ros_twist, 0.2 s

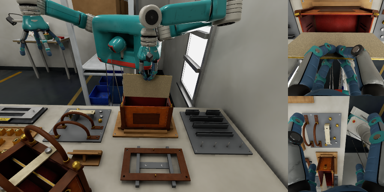R 492 -127 1161, 0 0 -100, -94 35 0, 126, tips 0 -73 123, 72 0 123, 0 72 123, -72 0 123. L 379 306 1081, 0 1 -100, 94 -35 0, 5, tips 0 9 122, 9 0 123, 0 -9 123, -9 0 122. Base. Camera 851 498 1306, -78 -34 -53, -41 91 3

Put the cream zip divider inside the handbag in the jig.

right_twist: {linear: {x: 0.000, y: 0.000, z: 0.000}, angular: {x: 0.00, y: 0.00, z: 0.00}}
right_gripper: {position: 0.126}
right_thumb: {thumb_x: 0.000, thumb_y: 0.000, thumb_z: 0.000}
right_index: {index_x: 0.000, index_y: 0.000, index_z: 0.000}
right_middle: {middle_x: 0.000, middle_y: 0.000, middle_z: 0.000}
right_ring: {ring_x: 0.000, ring_y: 0.000, ring_z: 0.000}
left_twist: {linear: {x: -0.001, y: 0.000, z: -0.085}, angular: {x: 0.06, y: 0.05, z: 0.00}}
left_gripper: {position: 0.000}
left_thumb: {thumb_x: 0.000, thumb_y: 0.000, thumb_z: 0.000}
left_index: {index_x: 0.000, index_y: 0.000, index_z: 0.000}
left_middle: {middle_x: 0.000, middle_y: 0.000, middle_z: 0.000}
left_ring: {ring_x: 0.000, ring_y: 0.000, ring_z: 0.000}
cmd_vel: {linear: {x: 0.000, y: 0.000}, angular: {z: 0.00}}
